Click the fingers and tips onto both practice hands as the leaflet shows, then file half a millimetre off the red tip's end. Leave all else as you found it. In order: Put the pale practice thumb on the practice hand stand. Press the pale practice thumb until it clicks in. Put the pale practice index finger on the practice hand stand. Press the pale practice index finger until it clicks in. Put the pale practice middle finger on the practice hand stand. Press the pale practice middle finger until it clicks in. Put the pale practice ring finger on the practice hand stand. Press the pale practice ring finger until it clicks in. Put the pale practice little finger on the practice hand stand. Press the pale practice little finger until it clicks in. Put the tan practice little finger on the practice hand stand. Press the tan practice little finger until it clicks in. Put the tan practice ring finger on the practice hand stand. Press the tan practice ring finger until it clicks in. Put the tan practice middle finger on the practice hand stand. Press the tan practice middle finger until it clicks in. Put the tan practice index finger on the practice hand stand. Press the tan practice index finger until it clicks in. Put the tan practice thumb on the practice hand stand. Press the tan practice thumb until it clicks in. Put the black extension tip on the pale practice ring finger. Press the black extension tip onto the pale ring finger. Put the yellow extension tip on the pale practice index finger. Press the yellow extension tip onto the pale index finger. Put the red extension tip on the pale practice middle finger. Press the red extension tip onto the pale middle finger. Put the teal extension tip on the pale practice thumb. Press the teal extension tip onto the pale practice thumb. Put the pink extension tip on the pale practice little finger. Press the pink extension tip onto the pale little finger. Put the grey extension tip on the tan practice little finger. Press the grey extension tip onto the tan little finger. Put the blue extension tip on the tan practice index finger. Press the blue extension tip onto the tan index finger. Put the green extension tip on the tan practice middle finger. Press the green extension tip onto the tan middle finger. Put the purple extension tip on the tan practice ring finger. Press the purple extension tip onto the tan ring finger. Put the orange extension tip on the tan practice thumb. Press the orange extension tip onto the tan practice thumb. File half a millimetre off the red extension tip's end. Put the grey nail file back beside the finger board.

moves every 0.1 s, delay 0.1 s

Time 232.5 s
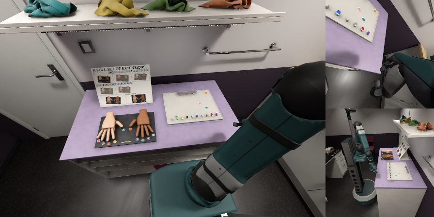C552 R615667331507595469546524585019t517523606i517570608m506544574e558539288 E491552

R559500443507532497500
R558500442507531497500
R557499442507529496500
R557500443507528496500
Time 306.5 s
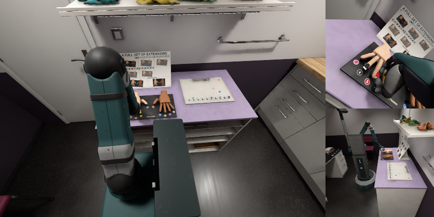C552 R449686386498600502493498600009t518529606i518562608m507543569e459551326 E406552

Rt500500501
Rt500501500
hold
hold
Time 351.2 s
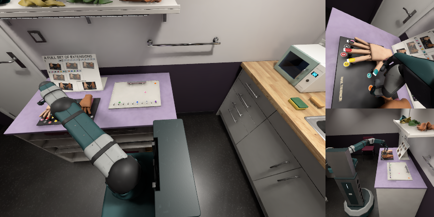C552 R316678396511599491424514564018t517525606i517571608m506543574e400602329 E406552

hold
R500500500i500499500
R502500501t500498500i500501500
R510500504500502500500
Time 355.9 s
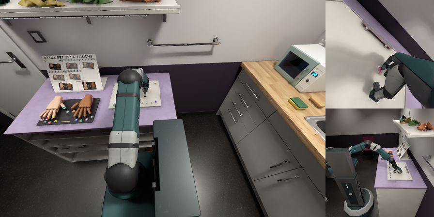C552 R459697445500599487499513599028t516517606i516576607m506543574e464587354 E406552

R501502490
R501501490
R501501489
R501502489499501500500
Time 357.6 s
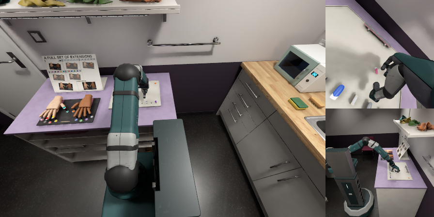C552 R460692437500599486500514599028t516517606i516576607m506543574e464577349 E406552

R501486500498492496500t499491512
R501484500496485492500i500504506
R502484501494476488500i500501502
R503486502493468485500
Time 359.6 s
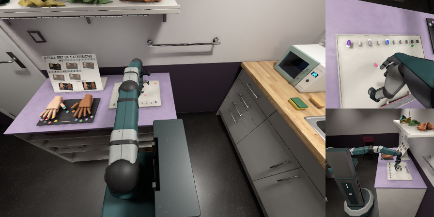C552 R461683450542580544445560442044t515507620i515587621m506543574e458606359 E406552

hold
hold
hold
hold
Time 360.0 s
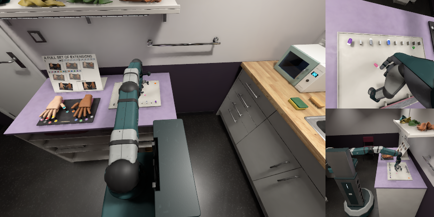C552 R460683450540580545446560441044t515507620i515587621m506543574e458607359 E406552

hold
R500503496500501500500
R500507492500502500500
R499511492500502500500
R499512496
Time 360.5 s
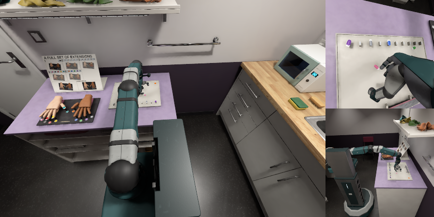C552 R460685448541580544445560442044t515507620i515587621m506543574e458604359 E406552

R500510499
R501505500500501500500
R503501501500503500500
R504500502500507500500
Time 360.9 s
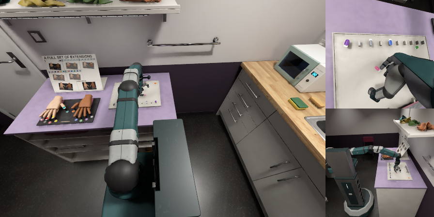C552 R460689447542580543444560443044t515507620i515587621m506543574e458605359 E406552

R505500502500514500500
R505500501501520500500
R505499501502523500500
R506500500502524500500
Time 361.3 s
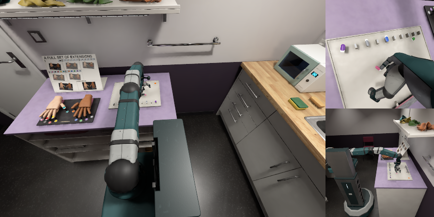C552 R463689448551580533433561458044t515507620i515587621m506543574e459609359 E406552

R506500499502523501500
R505500498502523501500
R505500498501523501500
R506500498501523501500
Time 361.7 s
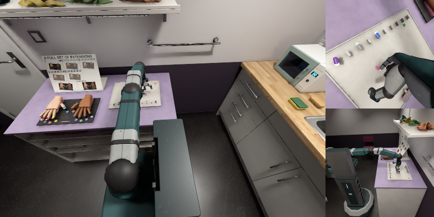C552 R465689447559579516422561485044t515507620i515587621m506543574e460610360 E406552

R506500498501524501500
R505500496502524501500
R504500496501523501500
R504500496500523501500
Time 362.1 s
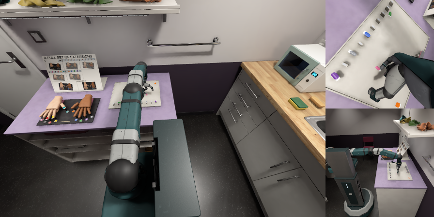C552 R468689444559580496421559515044t515507620i515587621m506543574e462610360 E406552

R504501497499523501500
R504500497499522501500
R503500497499517501500
R501499498500511500500
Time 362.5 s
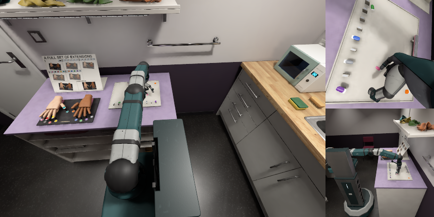C552 R469689442553581476429559539044t515507620i515587621m506543574e463611360 E406552

R499494499500505500500
R498489500
R498487500
R499488500
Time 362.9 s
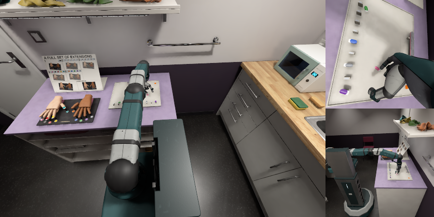C552 R469686442551581472432558544044t515507620i515587621m506543574e464610360 E406552

R500493500
hold
hold
R500501500503506500500t500502497i500496494
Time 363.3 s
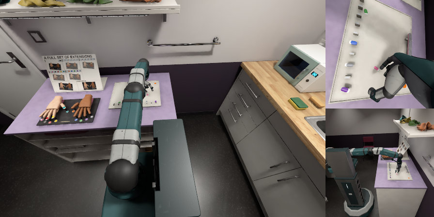C552 R469683442551581472432558544044t515507620i515587621m506543574e464608359 E406552

R500502500506513501500t501510489i501488487
R500503499510523502500t501511487
R500504499515531504500t501510490i502491493
R500503499518536507500t501508495i501499498
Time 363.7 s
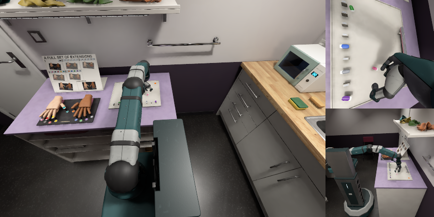C552 R468685442542585469445551566027t516517609i516575609m506543574e464599358 E406552

R500502499519538510500t500501498i500499499
R500503499519538512500t500504499i500494498m500500499
R500503498519537515500t500501500i500497500m499500500
R500505498518535516500m500500501
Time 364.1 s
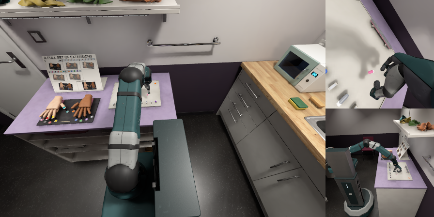C552 R467687442508598482492519598019t516523606i517570607m506543574e467580350 E406552

R499507499517531517500t501505499i501494499m500500499
R499508499513523514500t501512496i502487495m500500497
R500507499509514510500t500499501i500501501m500501500
R500504500505507505500m500500502
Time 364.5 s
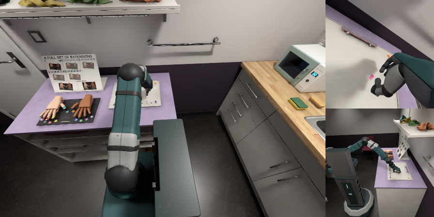C552 R466690442486599501524502597008t517530604i518562604m506543572e467577349 E406552

R500502500m500500502
hold
Rt500499500
hold
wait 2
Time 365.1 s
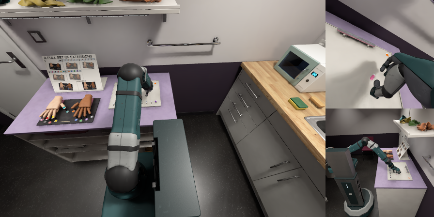C552 R466690442483598505527500596019t517523607i517570608m506543574e468577349 E406552

R499505501501504503500
R498511503502508506500
R497516503503509508500
R497517503503509508500
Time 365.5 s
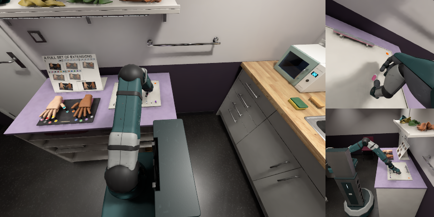C552 R465693443478597508534500594019t517523607i517570608m506543574e468579350 E406552

R498513502502507506500
R499508501
R500503500
Ri500501500
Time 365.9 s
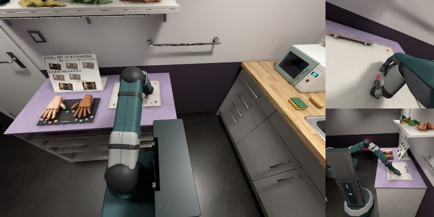C552 R464698444472595512542500591019t517523606i517570608m506543574e467583352 E406552

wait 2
Rt500505500i500495500
hold
Ri500495500
Ri500495500
Rt500502500i501495500
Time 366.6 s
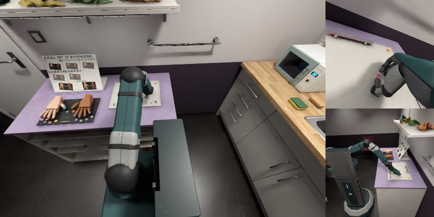C552 R464698444472595512542500591012t517527606i517565608m506543574e467583352 E406552

Rt500502500i500495500
Rt500503500i500495500
Rt500500499i500498499
Rm500500498
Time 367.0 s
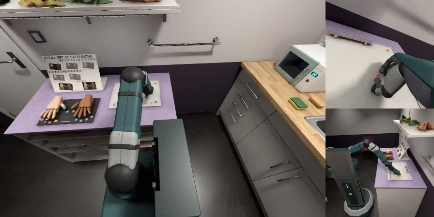C552 R464698444472595512542500591010t517528607i518562608m506543574e467583352 E406552

Rm500500497
Rm500500497
Rt500501500m500500497
hold
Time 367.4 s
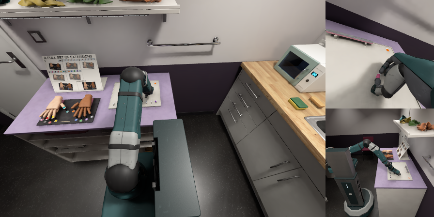C552 R464698444472595512542500591010t518528606i518562608m506543571e467583352 E406552

hold
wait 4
R500499500
R500495500
R500489499500499499500
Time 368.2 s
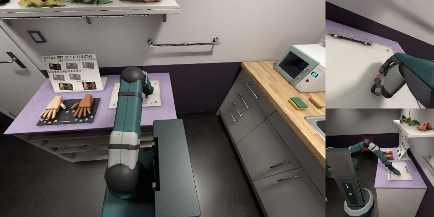C552 R464698444472595512542500591010t518528606i518562608m506543569e467583352 E406552

R501483497499497498500
R502480492495492493500
R504480485491484488500
R505482480486475483500
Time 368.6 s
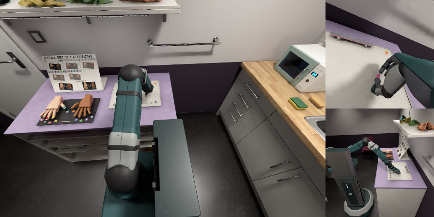C552 R465691441479598505533502594010t518528606i518562608m506543569e467575348 E406552

R505485478483468481500
R504490480481463481500
R503494482480461483500
R503497483480459485500
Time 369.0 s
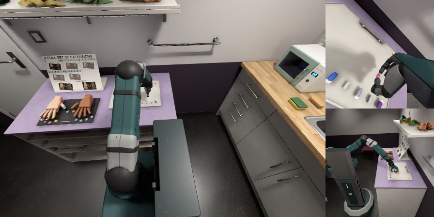C552 R469685431510597478489523597010t518528606i518562608m506543569e467573346 E406552

R503497483481457488500
R502497482481456490500
R502497481481456493500
R503498481481456496500
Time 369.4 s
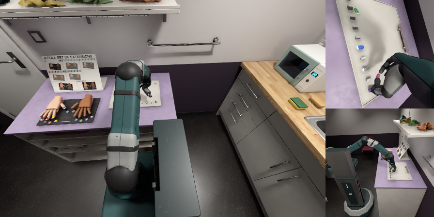C552 R471684424540587470447549570010t518528606i518562608m506543569e466575348 E406552

R504498480481456499500
R505497480481457502500
R505497480481457505500
R505497480481458508500
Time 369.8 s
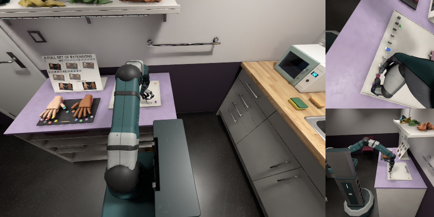C552 R474682415560579484421561501010t518528606i518562608m506543569e465580350 E406552

R505497480481459511500
R505496480481460514500
R505496480481462516500
R506495479482466518500
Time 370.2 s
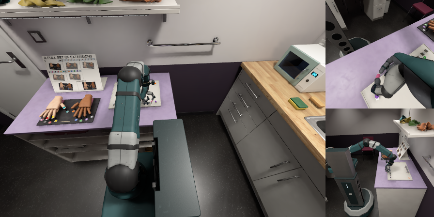C552 R476681408554584496428543446010t518528606i518562608m506543569e465582351 E406552

R507494478484471518500
R507492477487478516500
R507491478491484513500
R506492482494490509500
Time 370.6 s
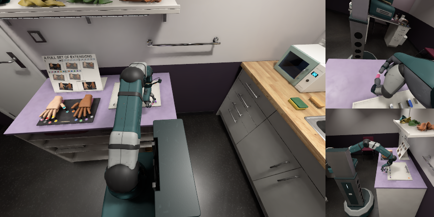C552 R478678397530595494455509411010t518528606i518562608m506543569e469580350 E406552

R504495488496494506500
R501497494
hold
hold
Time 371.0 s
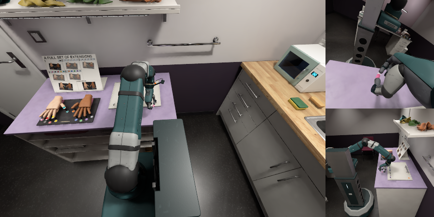C552 R480676393523597492462501408010t518528606i518562608m506543569e470579349 E406552

hold
R500500500499500500500
B503500500
B508500500
